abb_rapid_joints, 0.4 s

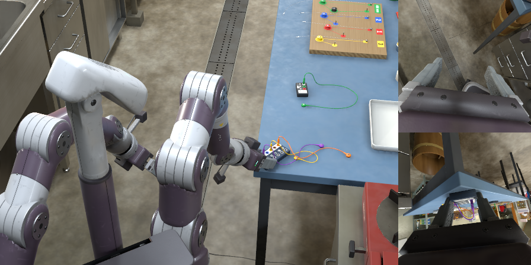R joints 46 13 38 113 39 -38 -13, 308 -565 21, 20 -75 -63, 97 25 0, 49. L joints -49 37 1 95 33 21 129, 391 -255 66, 17 -49 -85, -94 -33 0, 93. Torso joints 609. Camera -773 171 1216, 68 -34 -65, -46 -89 -2
T_ROB_R: MoveAbsJ [45.7,12.8,37.5,113.2,39.1,-37.5,-12.9], vmax, fine, tool0;
T_ROB_R: g_MoveTo 49.4;
T_ROB_L: MoveAbsJ [-48.8,36.6,1.1,94.9,33.2,20.8,129.5], vmax, fine, tool0;
T_ROB_L: g_MoveTo 93.4;
Set_torso [609.4];

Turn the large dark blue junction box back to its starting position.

T_ROB_R: MoveAbsJ [56.7,15.4,38.8,103.9,5.7,-29.6,-2.4], vmax, fine, tool0;
T_ROB_R: g_MoveTo 39.4;
T_ROB_L: MoveAbsJ [-48.9,36.6,1.1,94.8,33.1,20.8,129.6], vmax, fine, tool0;
